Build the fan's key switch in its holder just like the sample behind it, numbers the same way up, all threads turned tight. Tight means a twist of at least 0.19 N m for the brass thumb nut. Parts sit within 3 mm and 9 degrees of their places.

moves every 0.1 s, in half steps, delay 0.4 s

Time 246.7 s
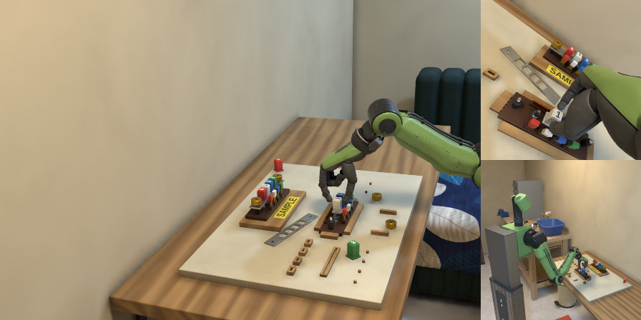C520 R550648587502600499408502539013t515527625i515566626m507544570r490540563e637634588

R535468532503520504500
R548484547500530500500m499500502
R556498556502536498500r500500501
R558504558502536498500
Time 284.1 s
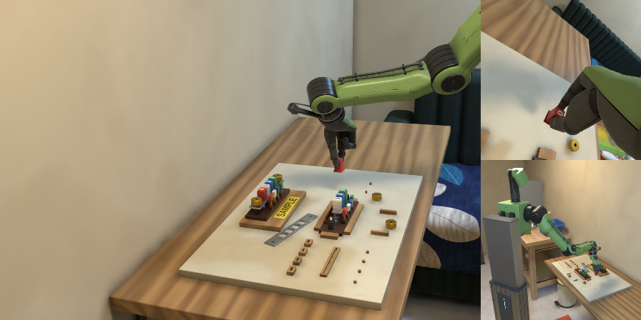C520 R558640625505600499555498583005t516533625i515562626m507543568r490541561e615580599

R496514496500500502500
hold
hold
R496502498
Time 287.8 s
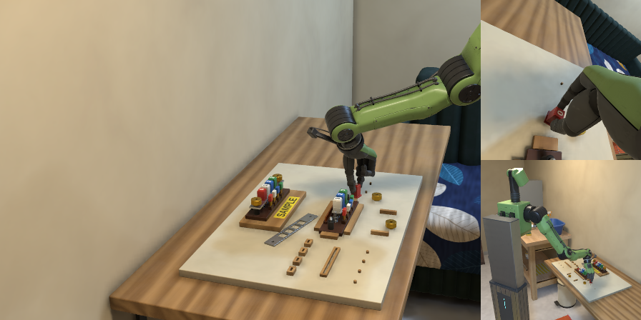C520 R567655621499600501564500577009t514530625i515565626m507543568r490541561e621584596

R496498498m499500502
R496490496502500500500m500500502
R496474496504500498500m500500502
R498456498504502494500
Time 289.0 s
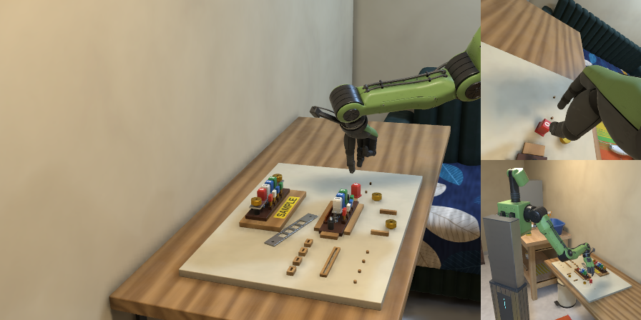C520 R567640621496600506558498582014t515527624i515568626m506543574r490541565e627584602

R500504498500500500500
hold
B500500501
B500500510
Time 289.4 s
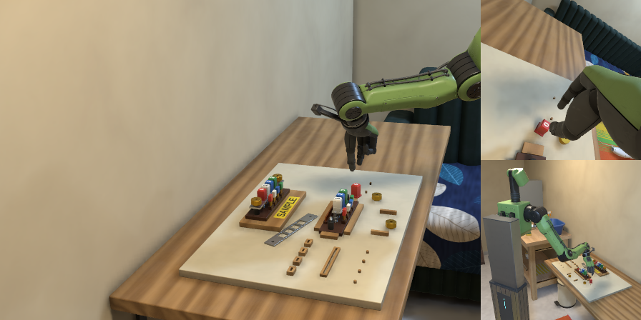C520 R567639621496600506557498582014t515527624i515568626m506543574r490541565e627584602

B500500528
R496502496 B500500546
B500500557
B500500559
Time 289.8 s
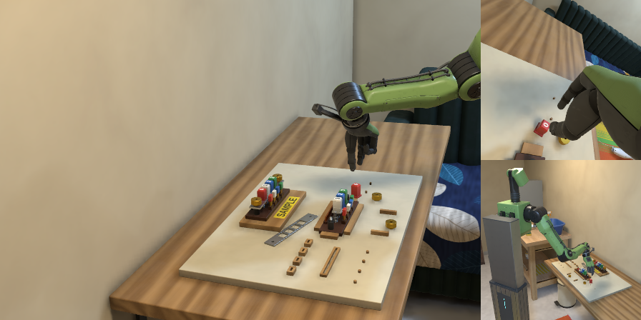C520 R567639621496600506557498582014t515527624i515568626m506543574r490541565e627584602

B500500552
B500500538
B500500520
hold
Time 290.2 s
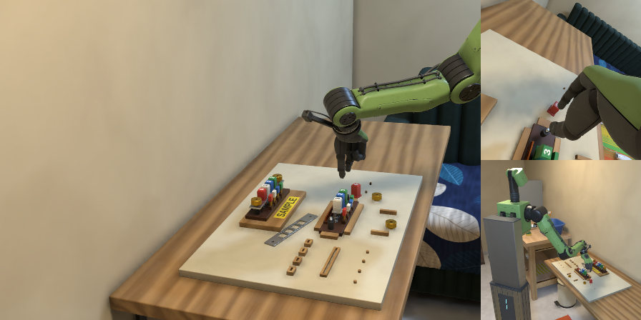C520 R556639607495600505547498588014t515527624i515568626m506543574r490541566e619584595

R500504500
hold
hold
hold
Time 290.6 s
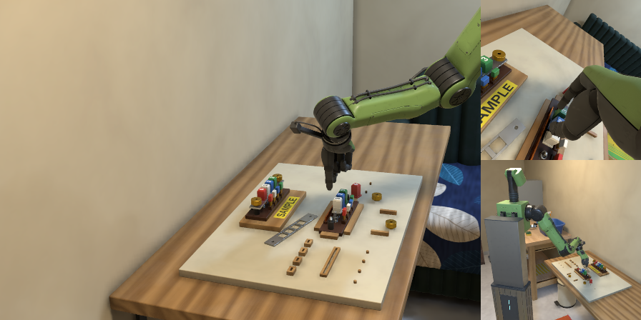C520 R547639592494600505536498593014t515527624i515568626m506543574r490541566e611584588

R505508512501486502500t500497500i500502500
R511512528503472505500
R518512534502464507500
R521510532503460505500
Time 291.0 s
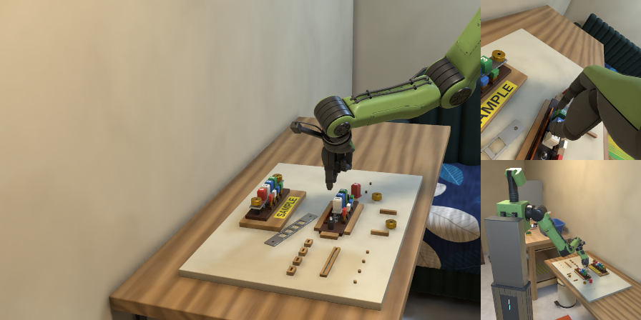C520 R547639593494600505536498593014t515527624i515568626m506543574r490541566e611583588

R522510533505456503500
R522510535505452503500
R526512536506448500500
R528512536507446498500
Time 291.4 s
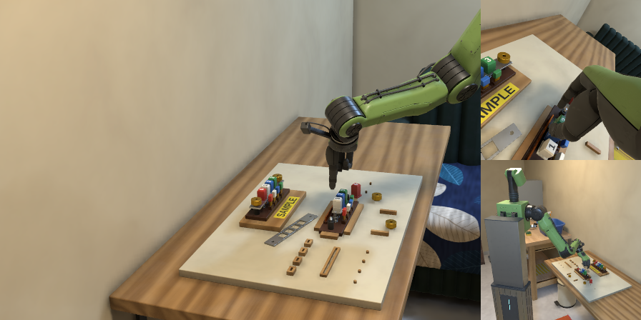C520 R550640598491599505520497598017t515524624i516569626m506543574r490541566e618582596

R528512536505444495500
R529514532506446493500
R527514530506450491500
R526512527507454489500
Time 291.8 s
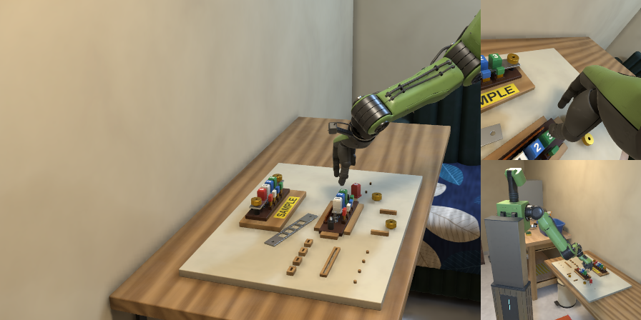C520 R555641606488599505485493599017t515524624i516569626m506543574r490541566e629575610

R523512524505460489500
R523512523505464489500
R522510520503466488500
R521508516503470490500
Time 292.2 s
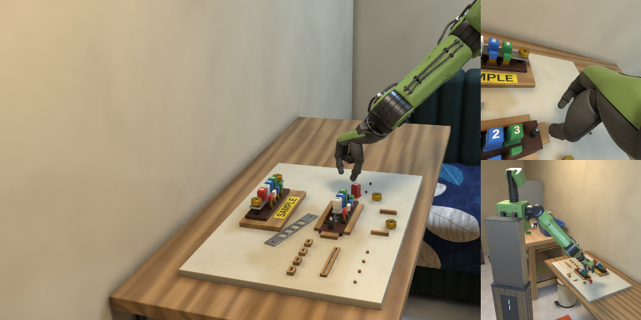C520 R560643614491599504447491584017t515524624i516569626m506543574r490541566e635562623

R514508508502482494500
R508506502
R504504499500498500500
R502504499
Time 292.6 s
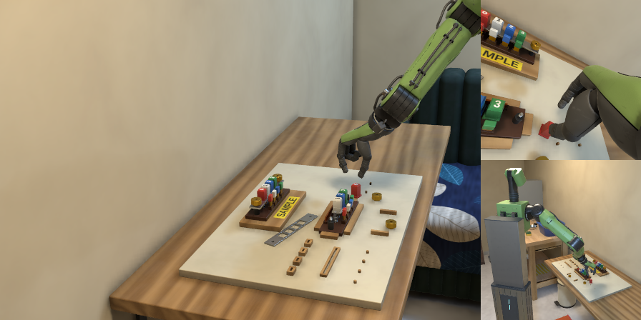C520 R565644620498600506424494565017t515524624i516569626m506543574r490541566e634551630

hold
hold
hold
R504504501
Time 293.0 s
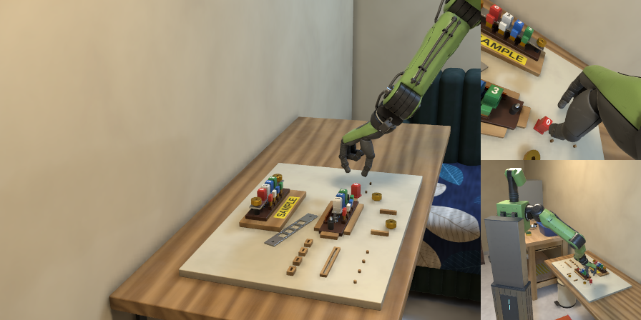C520 R567644621500600507419496559017t515524624i516569626m506543574r490541566e633547631

hold
R504504499
hold
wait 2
R501530502493508502500
